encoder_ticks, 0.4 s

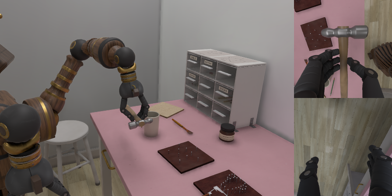R joints 112 -21 4 9 -115 -67, 666 14 134, 0 0 -100, 0 100 0, 126, tips 0 -75 145, 23 74 147, 0 74 147, -23 74 147. L joints 3 145 95 -41 79 -115, 470 464 178, 17 9 -98, -46 -87 -16, 14, tips 0 18 145, 23 -16 146, 0 -14 146, -23 -12 145. Torso joints 413. Camera 1153 -84 584, -70 62 -35, 66 75 1
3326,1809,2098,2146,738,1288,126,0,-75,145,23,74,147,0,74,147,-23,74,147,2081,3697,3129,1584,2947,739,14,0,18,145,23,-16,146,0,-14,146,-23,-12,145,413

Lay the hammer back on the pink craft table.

3325,1809,2100,2146,737,1288,126,0,-75,145,23,74,147,0,74,147,-23,74,147,1989,3675,3155,1623,2937,902,0,0,-12,130,23,1,139,0,3,138,-23,3,138,413
